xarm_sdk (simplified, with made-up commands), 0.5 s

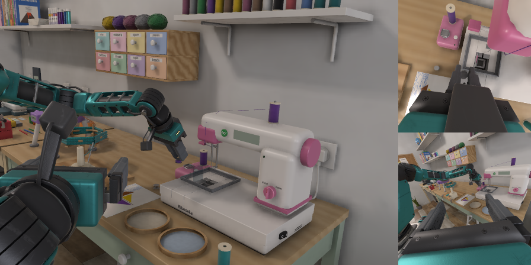R 413 -98 305, -3 100 -7, 100 3 -2, 94. L 524 453 149, 37 44 -82, 74 -68 -3, 19. Camera 555 -526 470, 2 97 -25, 100 -1 4
right.set_servo_cartesian([413.1, -98.4, 305.5, -165.0, -85.9, 77.0])
right.set_gripper_position(850)
left.set_servo_cartesian([523.6, 453.1, 148.7, -178.1, -35.1, 46.4])
left.set_gripper_position(175)

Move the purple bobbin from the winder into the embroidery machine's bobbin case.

right.set_servo_cartesian([413.3, -98.4, 305.4, -164.7, -85.9, 76.7])
left.set_servo_cartesian([579.1, 424.2, 147.6, -177.4, -35.3, 47.3])
left.set_gripper_position(131)
